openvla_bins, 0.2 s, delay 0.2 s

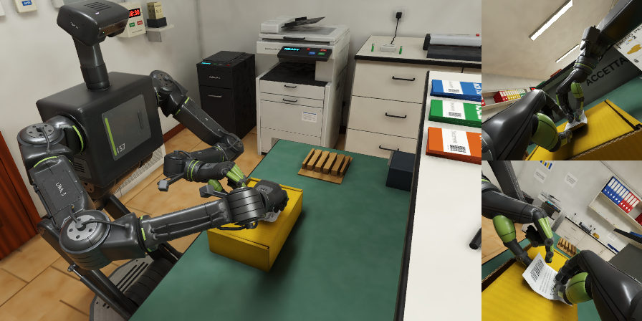R 62 128 873, 13 62 77, 41 -75 52, 5, tips 16 37 124, 21 57 125, 4 57 125, -12 58 122, -27 61 109. L 4 97 893, 72 69 0, -55 58 60, 15, tips 15 -24 124, 15 -64 125, 6 -44 71, -10 -40 64, -21 -39 58. Base. Camera 1460, -5 -85 -52

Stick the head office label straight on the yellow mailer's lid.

128 128 128 128 128 128 35 128 128 128 128 128 128 128 128 128 128 128 128 128 128 128 128 129 128 144 118 148 38 128 127 128 128 128 128 128 128 129 128 128 128 128 128 128 128 128 128
